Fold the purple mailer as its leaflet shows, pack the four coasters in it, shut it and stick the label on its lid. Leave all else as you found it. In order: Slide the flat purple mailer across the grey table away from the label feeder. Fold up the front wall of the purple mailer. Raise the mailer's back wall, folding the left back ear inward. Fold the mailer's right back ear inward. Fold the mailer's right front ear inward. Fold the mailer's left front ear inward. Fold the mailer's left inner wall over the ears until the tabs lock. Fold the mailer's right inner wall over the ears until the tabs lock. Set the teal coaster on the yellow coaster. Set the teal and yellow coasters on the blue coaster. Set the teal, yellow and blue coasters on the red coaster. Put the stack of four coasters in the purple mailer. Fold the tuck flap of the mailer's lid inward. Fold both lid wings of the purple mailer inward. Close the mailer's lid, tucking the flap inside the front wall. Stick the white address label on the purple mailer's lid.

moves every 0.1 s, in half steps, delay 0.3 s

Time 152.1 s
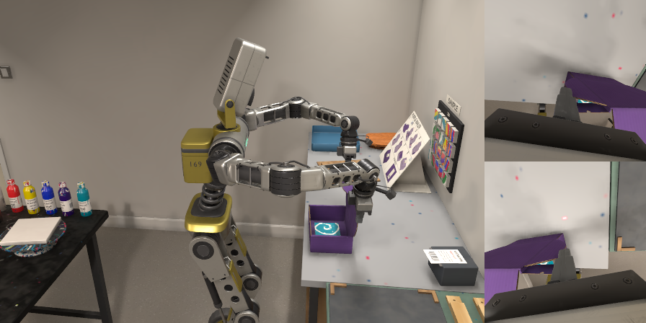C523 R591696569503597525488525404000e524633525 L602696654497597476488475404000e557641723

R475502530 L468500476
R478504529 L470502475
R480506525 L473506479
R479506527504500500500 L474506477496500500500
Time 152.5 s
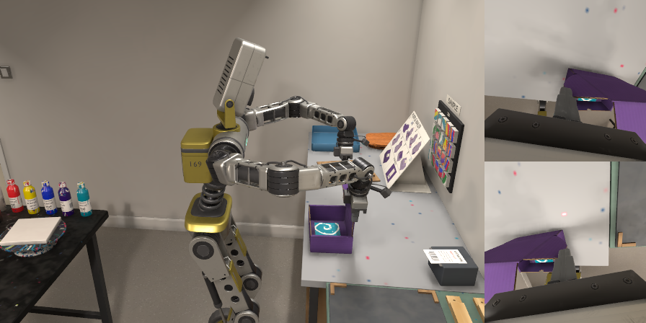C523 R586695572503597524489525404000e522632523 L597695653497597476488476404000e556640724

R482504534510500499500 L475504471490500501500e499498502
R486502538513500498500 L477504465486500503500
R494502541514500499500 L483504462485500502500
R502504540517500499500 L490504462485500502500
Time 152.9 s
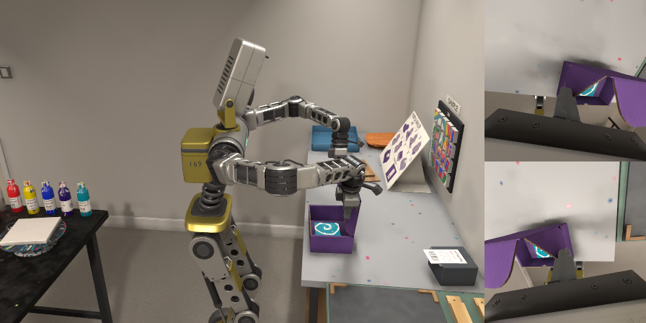C523 R582696577503596527489527404000e521632522 L590695648497596474488474404000e556640725

R506502536514500499500 L498504464487500502500
R509502528510500499500 L502502469490500501500
R508502518 L502502480493500500500
R502500504 L500502496497500501500
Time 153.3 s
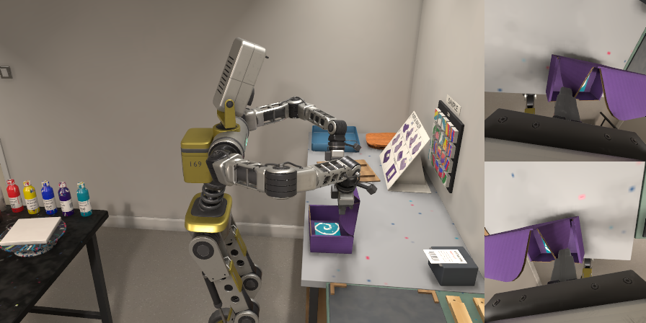C523 R581696586504593537489537408000e522635523 L587696640495593464489463408000e557643724

R495500474491500499500e492486498 L501500526510500499500
R490500443481500500500 L503498558520500498500
R488498423480500502500 L508498577521500496500
R494498417485506505500 L515498581516496500500
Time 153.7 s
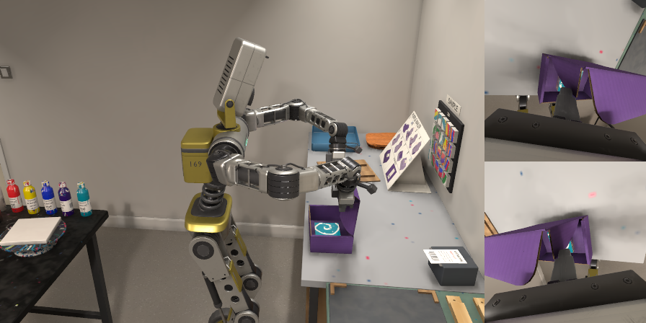C523 R582696588504592539489540409000e522634523 L588696638494592461489461409000e557643724

R512492433497532512500 L530492562506470510500e484488527
R534486455509560520500 L546486537497442521500
R555484474514572523500 L559484510492428525500
R564486494516568521540e534492525 L562486490491430523540
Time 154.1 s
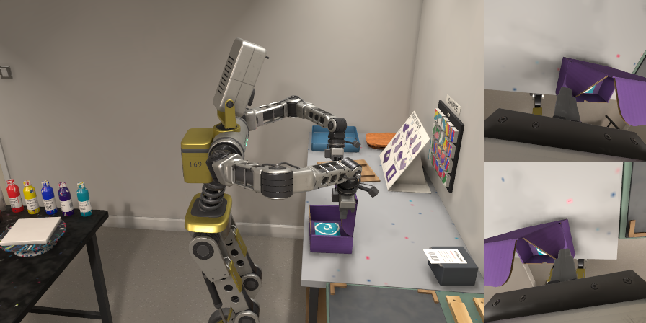C523 R580696572503596528484528405000e517633520 L590695654496596473493473404000e553640730

R545490522509542512540e531488526 L537490469495458513540
R518496543502514504540 L507496453497486505540
R506498557500500500518 L493500442500498500515
R504500563 L490500438
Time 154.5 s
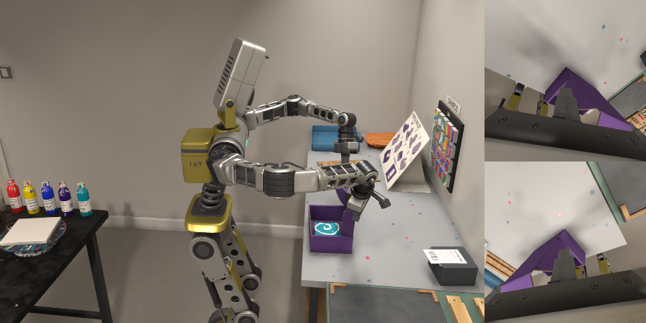C523 R592692568504593536437530429022e523632524 L602692655495594465544471415028e556640725

R505502561500500500500 L489500440
R502500555 L488500446e512492465
R498500546 L486502457e508494475
R495500532 L485502470e505498484
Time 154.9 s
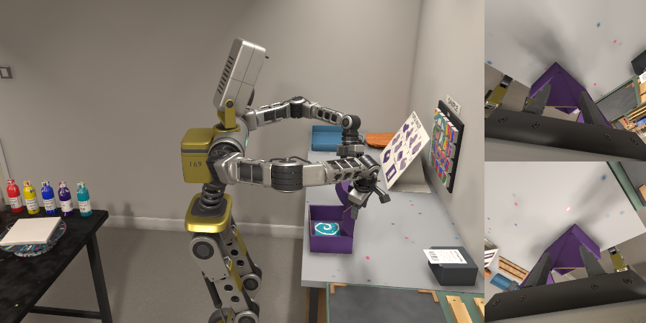C523 R593692581504593536435530430055e528631529 L601692642495594465546471416055e559640717

R495502520 L490502482e502500492
Le499496497
R500500504 L499500495
L499500497
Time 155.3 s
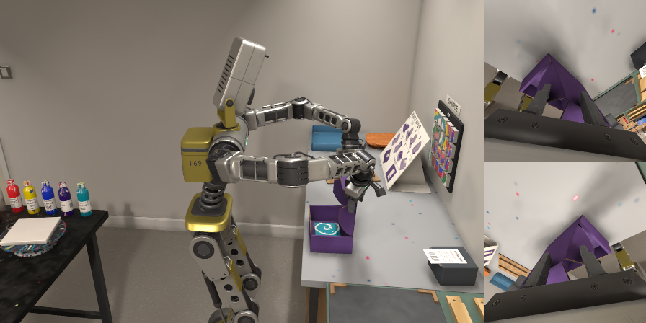C523 R593692589504593536435529430055e531630531 L598692634495594465546471416055e561639713

hold
hold
R475508506 L475508499
R452520511500502500500e477492480 L453518497500502500500
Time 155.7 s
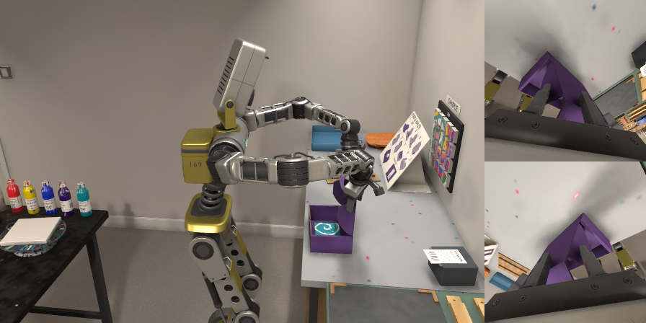C523 R593692590504593536435530430055e530630531 L598692633495594465546471416055e561638713

R443530510 L444530500
R449538507 L449538504
R456544507 L455546506
R462546505 L462548505499500502497
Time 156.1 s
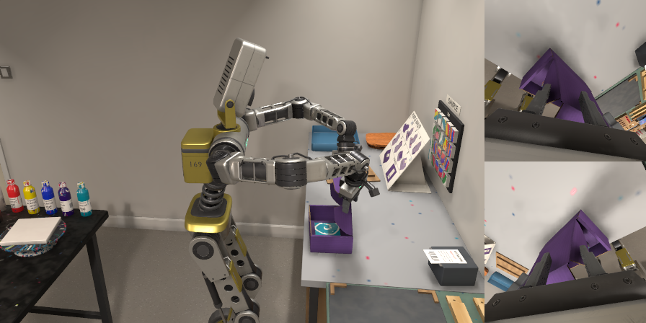C523 R586695591505593535435530430055e527629528 L591695633495594465545471415055e560639716

R470548503 L469550505
R477548503 L475550504
R485546502 L482550503
R488542500 L488546505
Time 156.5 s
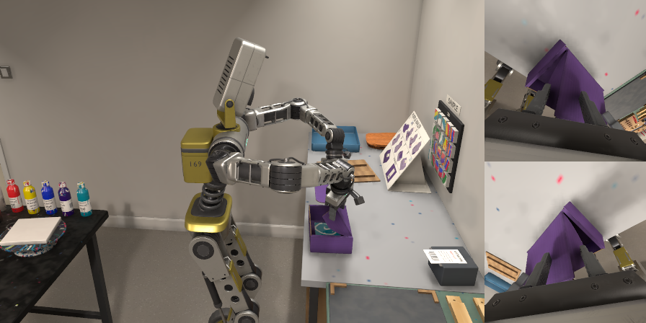C523 R576704592504593536435530430056e524633525 L582704634495593465545471416053e558643720

R495526492 L497530510
R496506484e487496490 L502512513503500499503
R486482461504504500500 L503504511
R467464446510508503540
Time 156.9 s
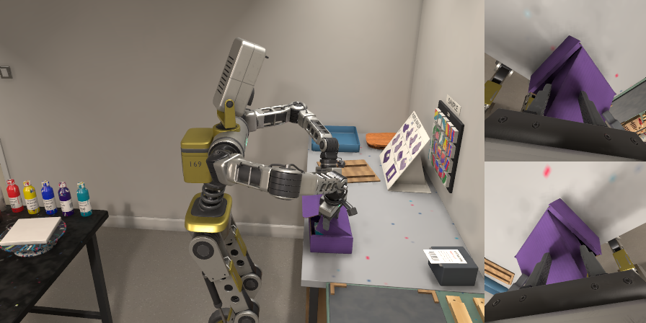C523 R573713593504593536435530430056e524636524 L578713635495593464545470416053e558647722

R442456456521520508540 L501502503
R423460484532530512540
R428472520531530514517
R445486549524526514500
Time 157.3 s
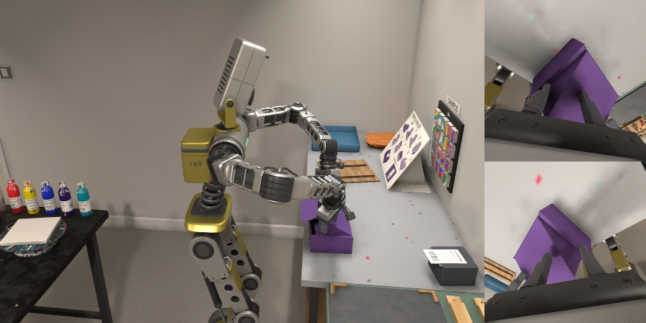C523 R568709584505591541431533435076e510637515 L578713636495593465545470415056e558647722

R471496576514518511500e518492506
R491504593506508506500e566476525 L501502503500500500500
R506508599
R513510599500502500500
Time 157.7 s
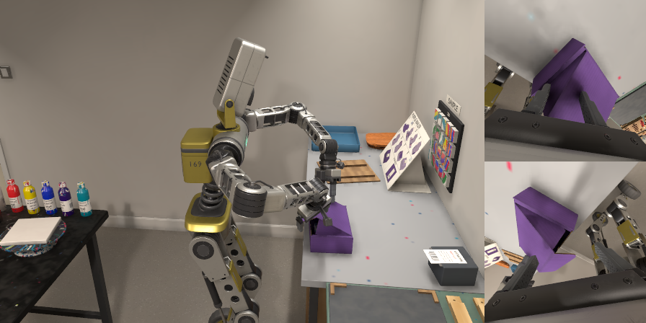C523 R554703590507582557416536460108e501639511 L578713637495593465545471416056e558647722

R517512596 L500502500
R519514590e587484566 L501500503
R521518562e561494550 L509488517
R524522530e535506530 L519476535
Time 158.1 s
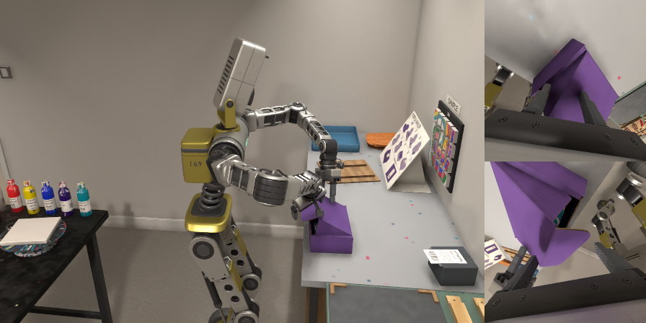C523 R555705612507581558414535462108e521634522 L579714637495593464545470416056e557647723

R515514509e515508514 L537470552500500500500
R506506501e503502502 L555472561498506499460
L570486539489534487460
L577500511480564472460
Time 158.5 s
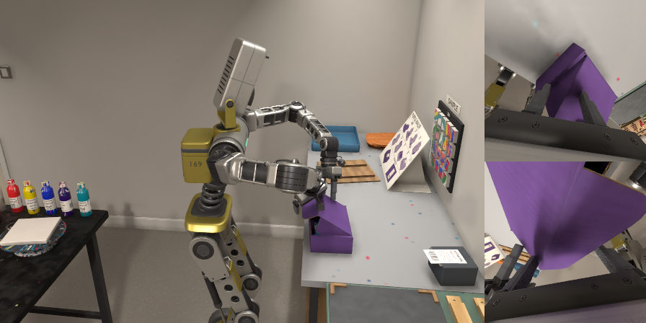C523 R559709623508581558415535462108e531634530 L581710642495593465545471416056e555645727

L571508494475580464500e507536484
L562512486472584460500e511538474
L549516476472586460500e516538461
L538520471472586460500
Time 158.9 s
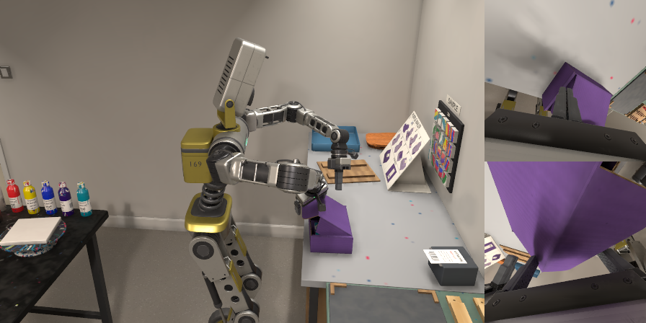C523 R560709623508581558415536462109e531634530 L597708649495590457511457410000e555651728

L525520466472584460500
L515522460473580463500
L505528438484554476500
L497534412494520490500
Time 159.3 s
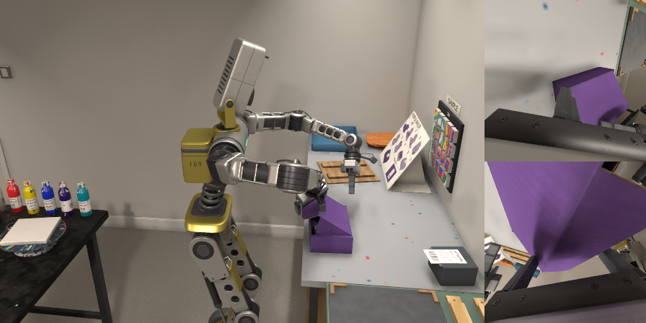C523 R560709623508581558415536462109e531634530 L607712644487582444445447436000e558660718

L486540394e509514422
L479542390
L475538409
L472530437
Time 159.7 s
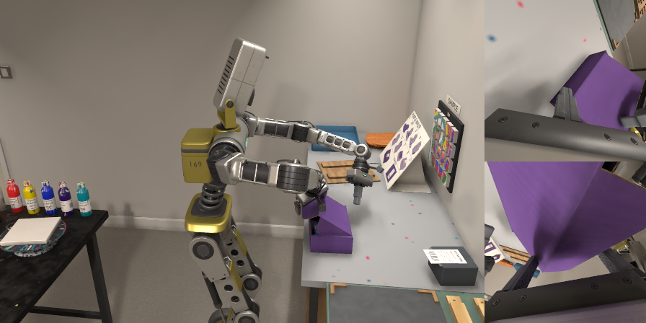C523 R560709623508581558415536462109e531634530 L607718628480578441421451463000e561665700

L483518466
L492508486
L498504496
hold
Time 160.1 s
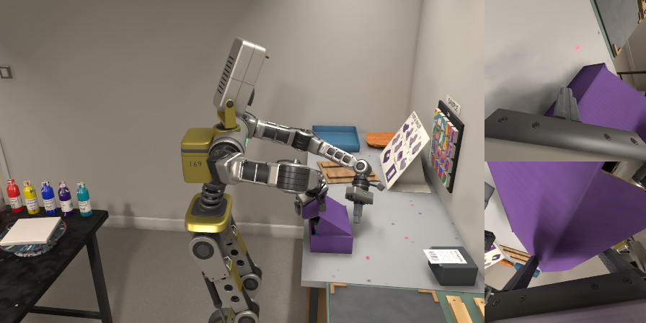C523 R560709623508581558415536462109e531634530 L601726610480578441421451463000e560669690

L500500500
hold
hold
R506504501499492497500 L496498502
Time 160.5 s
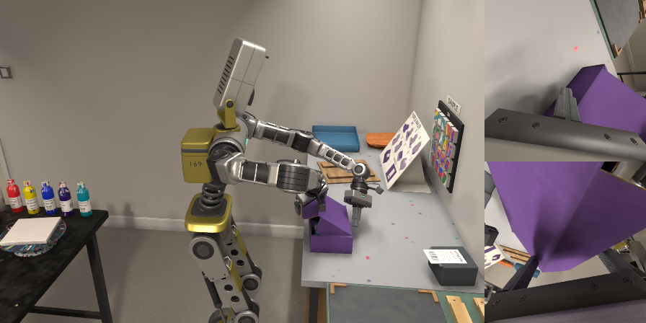C523 R560709623508581558415536462109e531634530 L601727609480578441421452462000e560669690

R514508504500486493500 L492498505
R518510506499484490500 L491498507
R516510505498480487497 L492500505500498500500
R517510503498478485508
R517510503495478485500
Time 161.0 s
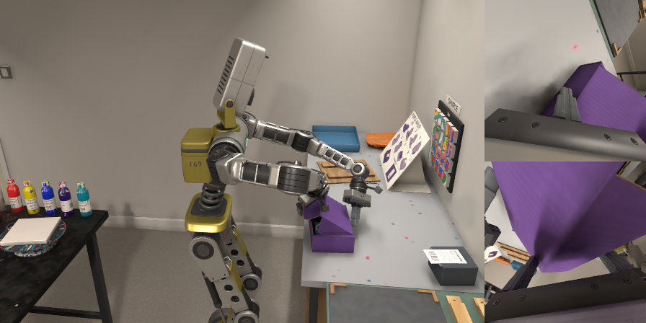C523 R562710623507581559420540455109e532636531 L600726610481578441421452462000e560669692

R516514505487478490500
R519514504482478494500
R520516502477484500500
R520520502472488504500 L486510492
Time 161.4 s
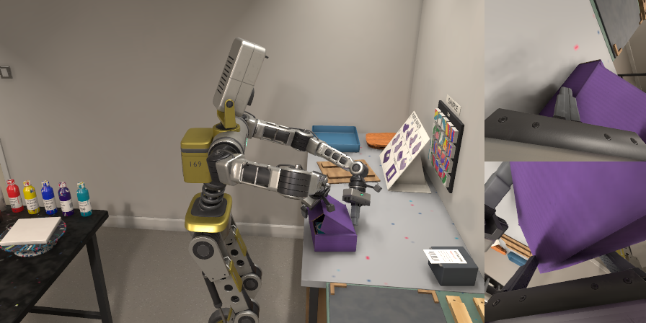C523 R565711624511578561430550448110e532639531 L600725611483578440421453461000e560669694

R515526502464490509500
R507520504464494509500e541466564 L491506495499502502500
R500516504469498505490
R500514504473498502500
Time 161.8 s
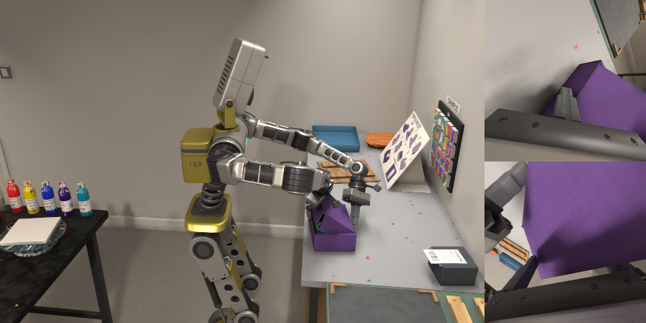C523 R569713625507586551434542438108e537636537 L600726610482578441421452461000e560669694

R498514503473498502500
R493514503475500504510 L501498503
R486510503485508505500 L518478525502498501500
R481506500494514506500 L533458550506492501500
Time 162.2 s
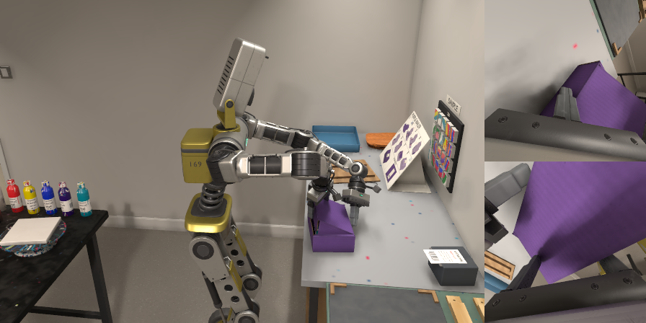C523 R568715626504594533433527430098e543631548 L599726610481578440421452462000e560669694

R482516499497510505500 L528454563516476505500e509454547
R491528499 L512460563524462510500e506444557
R497532498 L504466563529456510500
R499528497 L502468564529456510500
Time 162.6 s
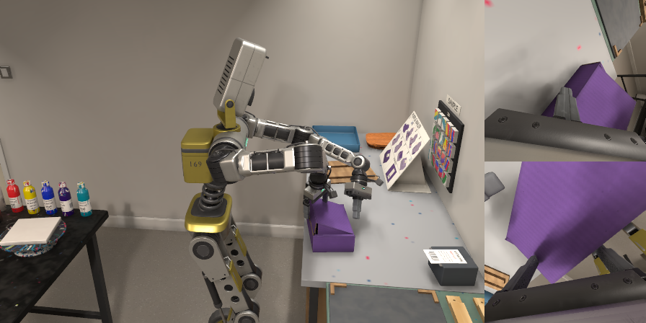C523 R565717626503596527428521434109e544629552 L604719619485581444425453452000e561664700

R501524498 L501470566529456510500
R501522498 L498474566531456511500
R503520499 L496478565531456511500
R501510498e502506504 L496480565529456510500e496456519
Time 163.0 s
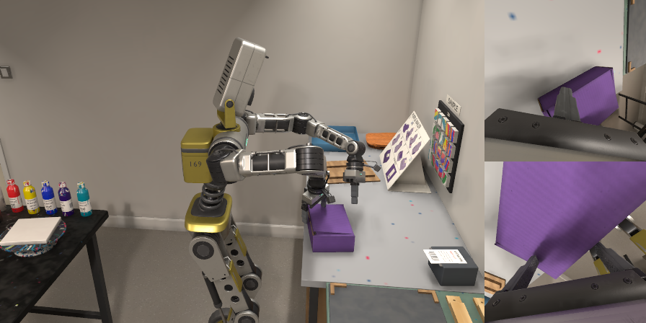C523 R564723626503596526428520434108e545632553 L604712633495591459450463422000e561652711

R499472497499504502500e493476496 L497486556524462507500e495464513
R499436497499506502500e484454488 L498492543519472507500e496478507
R498444499 L496496523511484504500e499490502
R498480499499502502500 Le499498502
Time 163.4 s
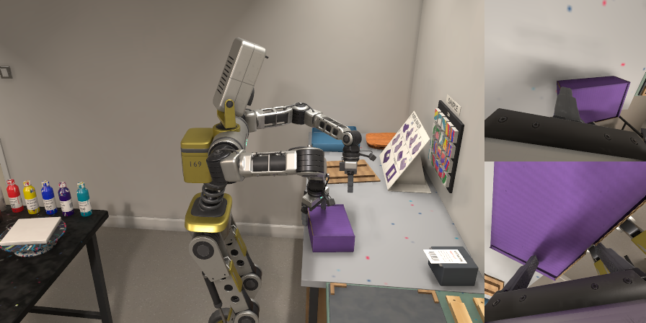C523 R564722626503596526427520434108e545631553 L604707647499598478480478404000e560643715

L502502501
hold
hold
hold
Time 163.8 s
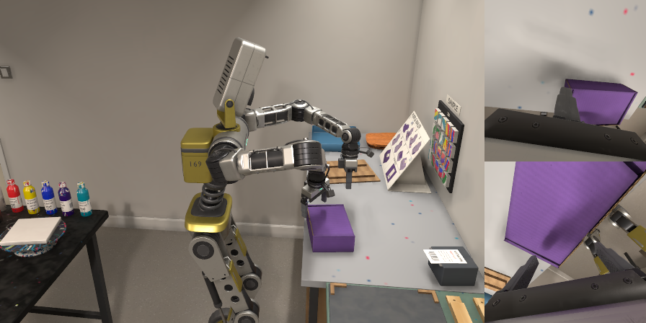C523 R564715626503597526426519436108e544627552 L603707650498599483488483402000e560642716

R519492472482482491460
R538484441464464483460
R544480431456456481460
R546482430456456481460
R548484431456458481464
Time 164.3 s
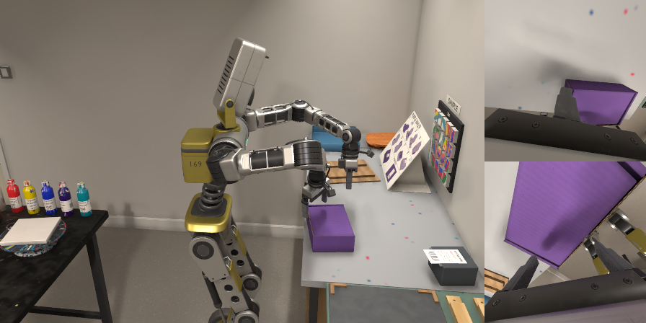C523 R567714622505598517433516427091e543623553 L603707650498599483488483402000e560642716

R548484431454458480500e499486513 L495498497502500501540
R550484432454456480500e502504501 L468492479512496500500
R549486434456456481500e501510491 L442484461522490499500
R549488434457458479500e501520482 L440482460523490497500
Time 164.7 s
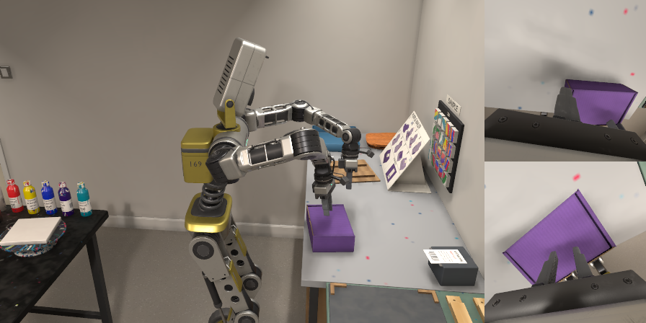C523 R577710606519597487462495408030e543618557 L603707650498599483488483402000e560642715

R552490436457458479500e500532472 L453486470518492497500
R554492437456458481500e498540464 L474494485510496499500
R552494436456456481500e493544456
R551496435457456479500e487548451
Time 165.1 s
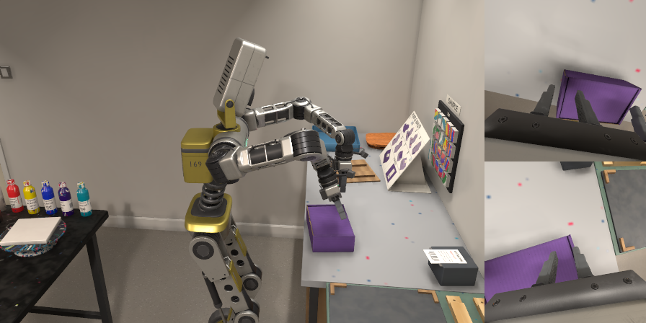C523 R588707591542584466491467406030e543623553 L592704643500600497493497400040e561636708

R550496432455456478500e481550447
R551498430455456478500e470552438
R550500432457456479500e462554438
R551500435457458479500e457554439
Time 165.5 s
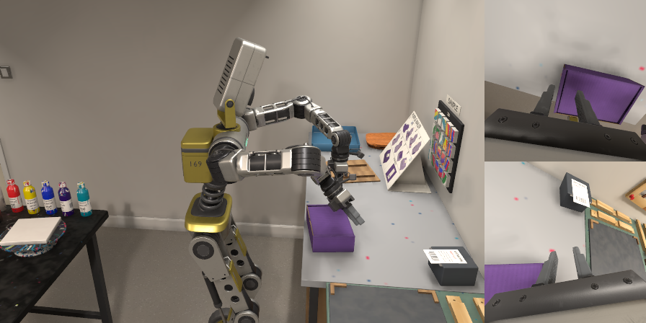C523 R600706577566563459513437423030e540633542 L590703642500600500495500400040e562635707

R555500439457456479500e454554445
R557500448455456478500e453554454 Le500500500
R559500456457456479500e457550463
R563500465458458480500e469546477
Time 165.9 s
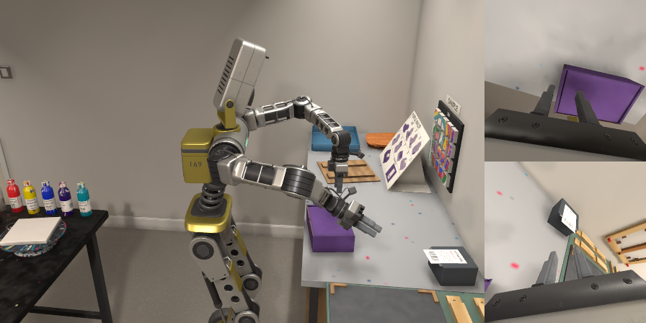C523 R611706562586539467522414454030e531645529 L590703642500600499495499400040e562635707

R565502476464464483500e492536498
R565502488477478491500
R562502497
R541500501
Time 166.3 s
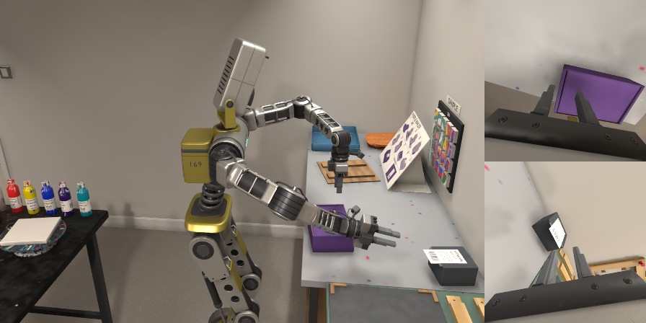C523 R624707553598517487516402492030e525655524 L590703642500600500495500400040e562636707

R518500501
R507498500
hold
hold
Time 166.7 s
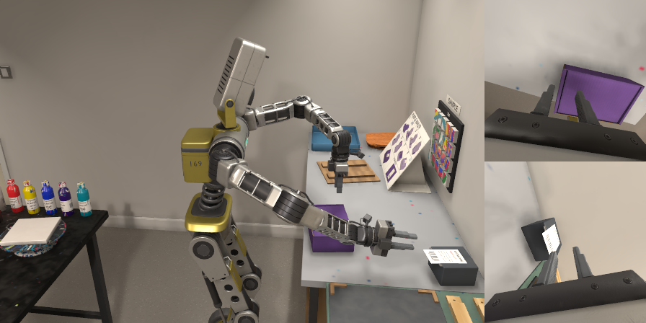C523 R635707552599514493514401499030e529656528 L590703642500600500495500400040e562636707

hold
R507532500501498498500
R516564496
R521568496500498500500e522544534
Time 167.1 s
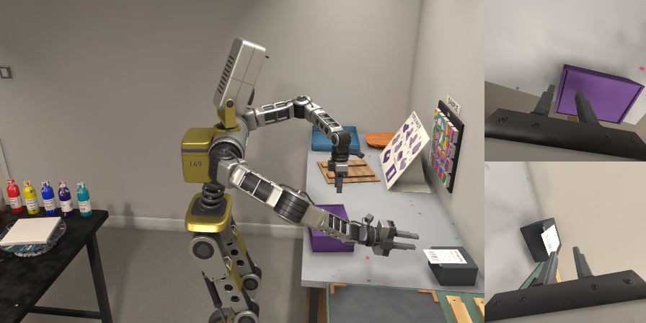C523 R635707552599514493514401499030e529656528 L590703642500600500495500400040e562636707

R523546497e522530534
R531524500
R539510497
R539502497
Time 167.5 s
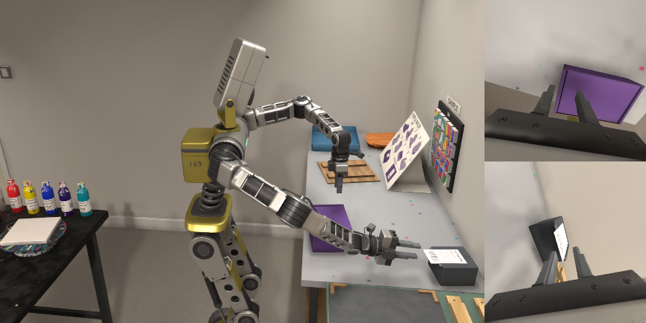C523 R639719551599513494513401499030e533665535 L590704642500600500495500400040e562636707

R533500499
R522498499
R507500500500500500470
R501500498
